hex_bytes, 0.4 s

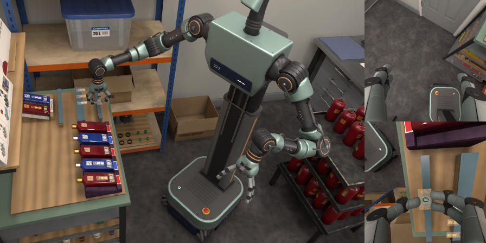R -293 1244 1319, -1 100 0, -96 0 -29, 16, tips 0 -17 129, 12 16 130, -12 17 130. L 349 1079 726, -29 90 -32, -73 0 68, 126, tips 0 75 145, 12 -74 147, -12 -74 147. Base. Camera 1331, 9 71 70, 99 -13 0

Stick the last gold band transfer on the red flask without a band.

CFF7D67A157980D7E3E148008008008008008008008008008017FC803800800800000800800800800800800800800800800800800
